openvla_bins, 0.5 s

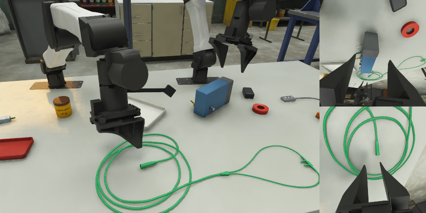R -56 82 529, 3 96 27, 49 22 -84, 32. L 252 -137 762, -23 94 24, 68 33 -65, 75. Camera 1231, 2 -85 -52

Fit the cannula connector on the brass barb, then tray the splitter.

145 143 136 128 141 140 111 128 128 128 128 128 128 255
